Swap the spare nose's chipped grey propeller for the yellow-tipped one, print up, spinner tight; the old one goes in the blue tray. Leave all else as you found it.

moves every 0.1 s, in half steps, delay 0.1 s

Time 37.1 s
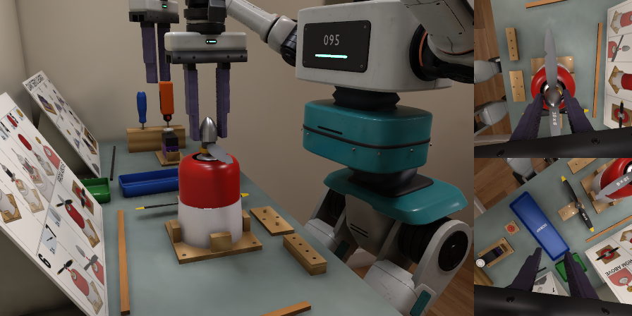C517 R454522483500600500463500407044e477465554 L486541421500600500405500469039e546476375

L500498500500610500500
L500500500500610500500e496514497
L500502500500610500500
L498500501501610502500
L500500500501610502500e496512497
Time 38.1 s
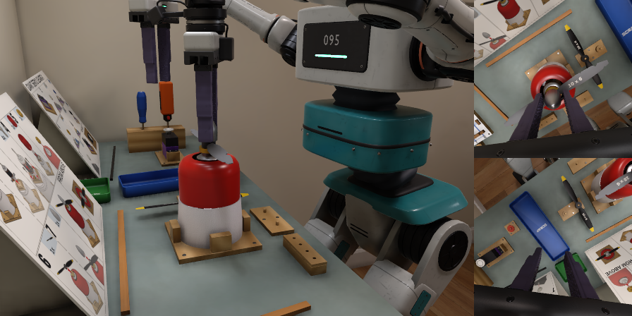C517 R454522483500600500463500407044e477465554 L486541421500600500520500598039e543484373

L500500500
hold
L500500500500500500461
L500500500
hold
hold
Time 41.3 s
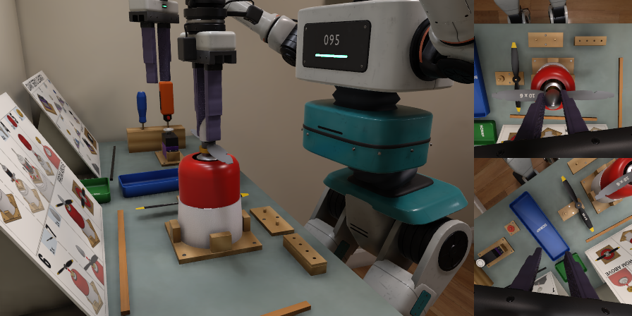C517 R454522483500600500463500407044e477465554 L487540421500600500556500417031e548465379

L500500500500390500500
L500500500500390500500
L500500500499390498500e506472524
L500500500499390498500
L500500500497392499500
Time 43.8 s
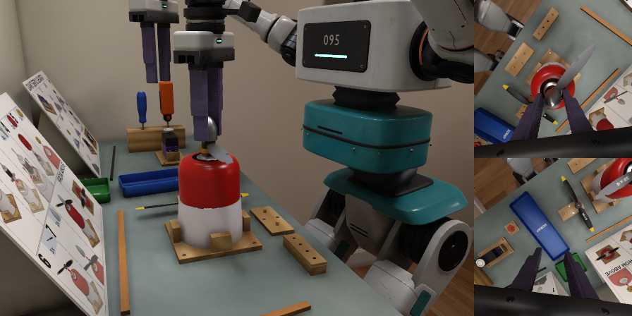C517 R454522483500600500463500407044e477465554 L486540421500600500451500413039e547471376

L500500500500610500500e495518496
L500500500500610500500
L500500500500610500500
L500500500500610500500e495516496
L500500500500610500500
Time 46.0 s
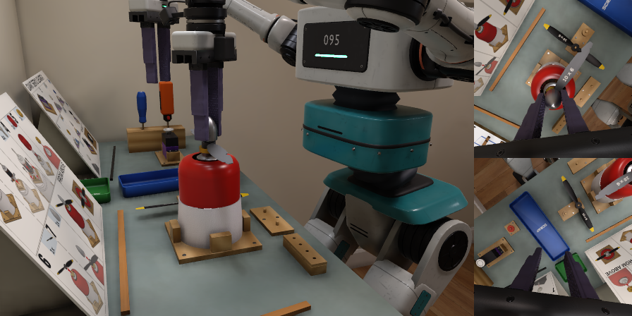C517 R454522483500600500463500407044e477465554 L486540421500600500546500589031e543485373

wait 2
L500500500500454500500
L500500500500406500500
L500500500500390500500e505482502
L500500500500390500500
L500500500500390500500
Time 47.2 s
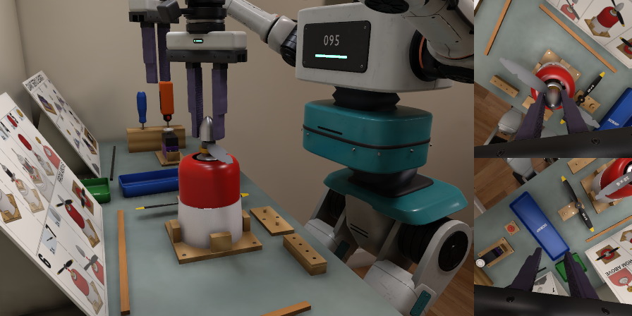C517 R454522483500600500463500407044e477466554 L486540421500600500406500534031e545479374

L500500500498390501500
L500500500500390500500e504480507
L498500501500390500500
L498500501500390500500
L498500501500390500500e505478509
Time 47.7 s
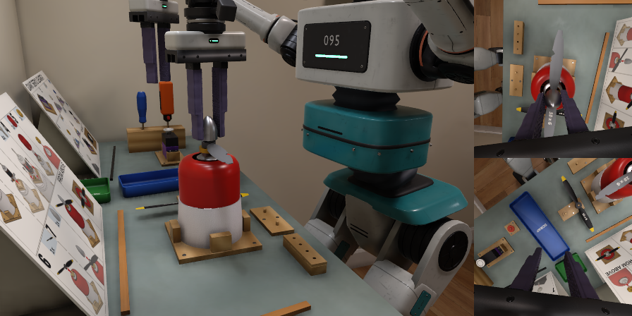C517 R454522483500600500463500407044e477466554 L486540421500600500423500436031e546474375

L498500501500390500500
L498500501500390500500
L498500501500390500500e504476512
L498500501500390500500
L498500501500390500500e506474515
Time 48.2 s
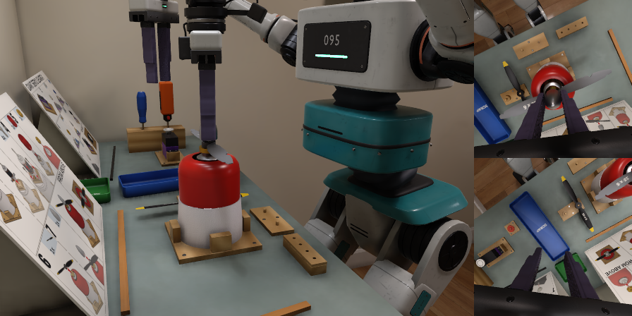C517 R454522483500600500463500407044e477465554 L487540421500600500517500401031e548468377

L500500500500390500500
L500500500500390500500
L500500500499390498500e505472518
L500500500500390500500
L500500500500392500500e505472522
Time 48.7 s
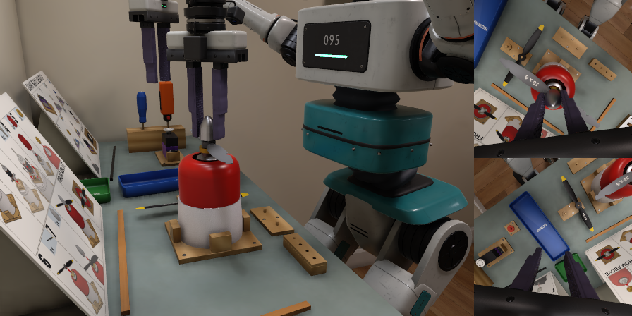C517 R454522483500600500463500407044e477465554 L486540421500600500594500466031e549461381

L500500500499392498500
L500500500500390500500
L500500500500396500510e505472527
L500500500499436498508
L500500500500478500500
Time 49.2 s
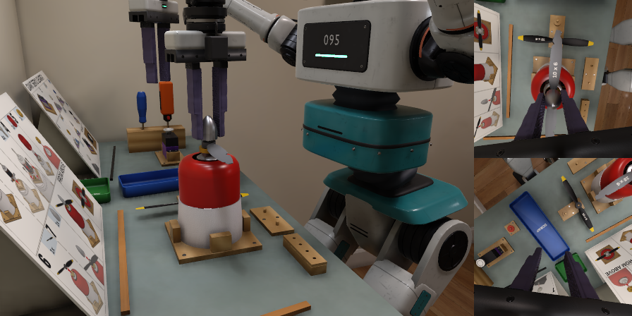C517 R454522483500600500463500407044e477465554 L486540421500600500581500558031e551454387

hold
hold
hold
L500500500500508500500
L500500500500548500500
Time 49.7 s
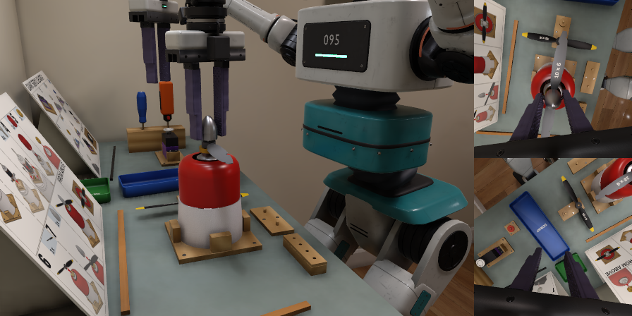C517 R454522483500600500463500407044e477465554 L486540421500600500579500561039e551453388

L500500500500588500500
L500500500500606500500e493526479
L500500500500610500500
L500500500500610500500e492526481
L499500498500610500500
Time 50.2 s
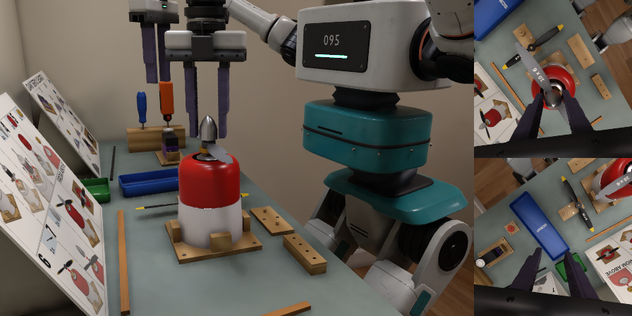C517 R454522483500600500463500407044e477465554 L486540421500600500595500469039e550460382

L500500500500610500500
L500502500500608500500e493522488
L500502500500608500500
L500500500499610498500
L500500500500610500500e493522490
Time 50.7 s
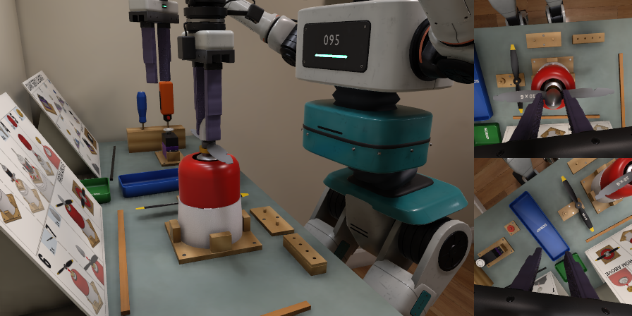C517 R454522483500600500463500407044e477465554 L486540421500600500532500405039e548466378

L500500500500610500500
L502500499500610500500
L500500500500610500500e496518493
L500500500500610500500
L501500502500610500500
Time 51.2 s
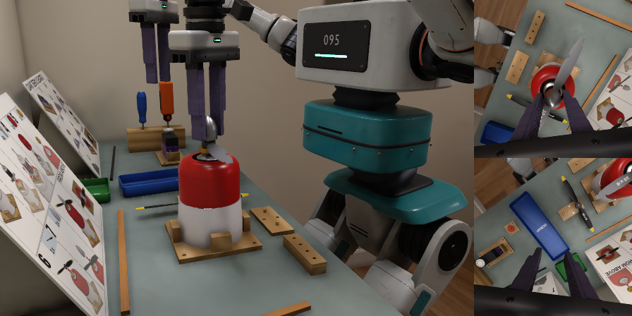C517 R454522483500600500463500407044e477465554 L486540421500600500434500425039e546472376

L500502500500608500500e497516495
L500500500500610500500
L500500500500610500500
L498500501501610502500e497516495
L499500498501610502500
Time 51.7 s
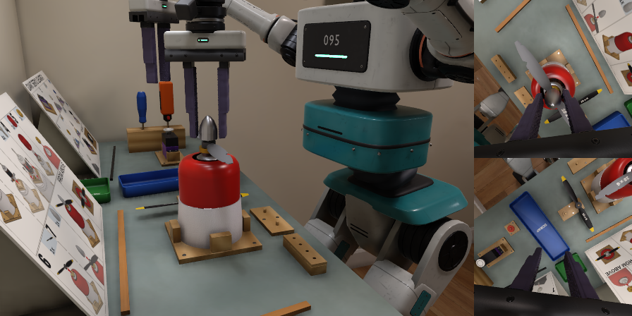C517 R454522483500600500463500407044e477465554 L486540421500600500402500520039e545478374

L500500500500610500500
L500502500500610500500e496514497
L500500500500610500500
L500500500500608500500
L500500500500608500500e497512499
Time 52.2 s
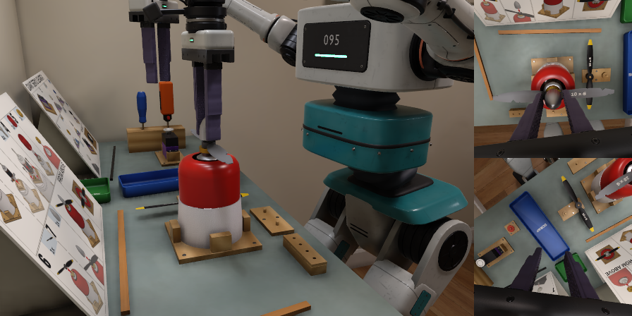C517 R454522483500600500463500407044e477465554 L486540421500600500478500598039e543483373

L500500500500610500500
L500500500500604500500
L500500500500564500500e499506498
hold
L501500502500502500500
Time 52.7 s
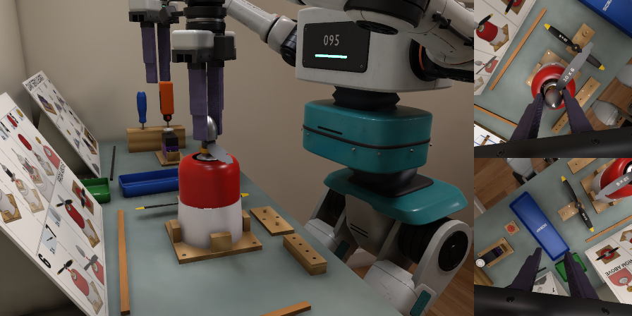C517 R454522483500600500463500407044e477465554 L486540421500600500546500589039e543485373

L500500500500500500461
L500500500
hold
hold
hold
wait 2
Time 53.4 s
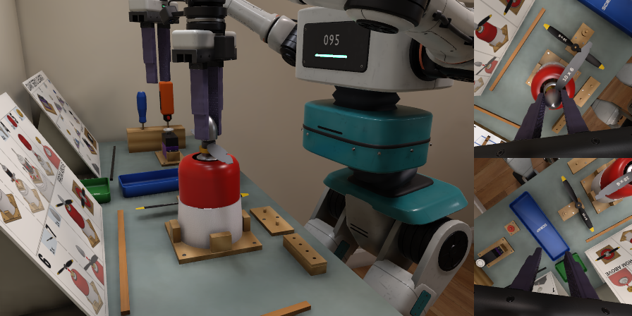C517 R454522483500600500463500407044e477465554 L486540421500600500546500589031e543485373

hold
L500500500500454500500
L500500500500406500500e503488501
L500500500500390500500
L500500500500392500500e505484502
L500500500500392500500
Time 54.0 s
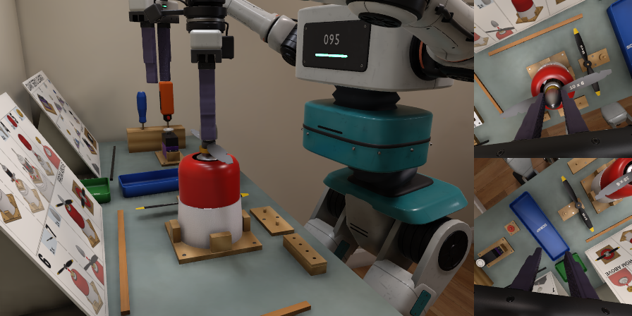C517 R454522483500600500463500407044e477465554 L486540421500600500482500598031e543483373

L500500500500390500500
L500500500500390500500e504482503
L500500500500390500500
L500500500500390500500
L500500500500390500500e505482504
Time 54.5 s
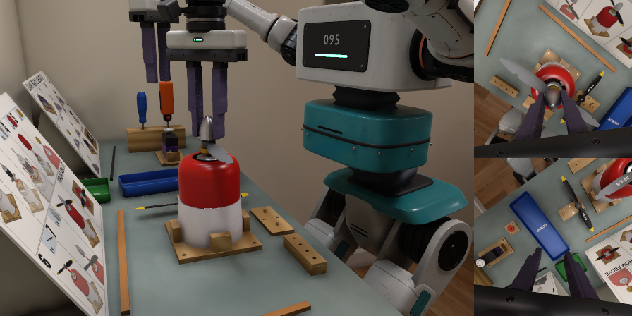C517 R454522483500600500463500407044e477465554 L486540421500600500406500534031e545479374

L500500500500390500500
L500500500500390500500e504478507
L500500500500390500500
L500500500500390500500
L500500500499390498500e503480510
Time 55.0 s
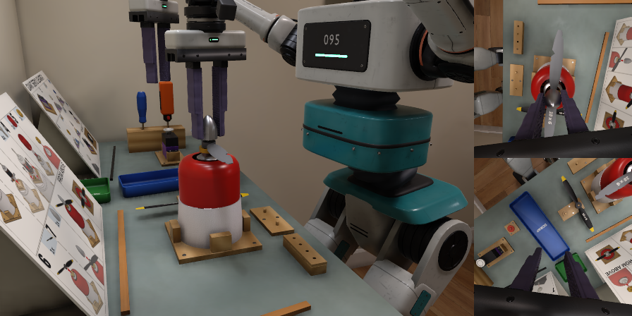C517 R454522483500600500463500407044e477465554 L486540421500600500423500436031e546474375

L500500500499390498500
L500500500500390500500e506476511
L500500500500390500500
L500500500500390500500e505476513
L500500500500390500500
